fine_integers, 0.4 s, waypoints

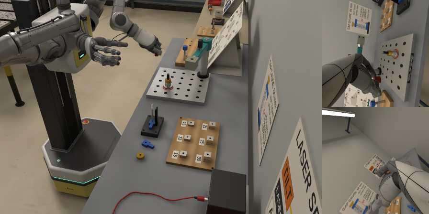R 492 -406 1188, 99 13 -3, 13 -99 8, 104, tips 9 -10 133, 25 112 135, 7 113 135, -11 113 131. L 523 -34 999, 32 56 -76, -89 46 -4, 4, tips 17 -36 122, 18 -66 123, 7 -47 71, -11 -45 63. Base. Camera 844 -1266 1621, -19 78 -60, 97 24 0
49247,-40559,118797,-22195,-2248,-21629,10370,876,-998,13307,2489,11226,13491,651,11269,13534,-1138,11309,13134,52311,-3373,99916,-13081,21188,4352,422,1738,-3649,12189,1835,-6638,12321,682,-4743,7073,-1117,-4507,6324,0,0,0

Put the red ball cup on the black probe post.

49299,-40591,118766,-22204,-2247,-21614,10370,877,-993,13308,2491,11221,13493,655,11266,13535,-1140,11305,13136,56942,-8641,98342,-11505,21701,4000,51,1534,-4243,12020,1936,-6135,12121,682,-4747,7004,-1119,-4504,6332,-1,2,1
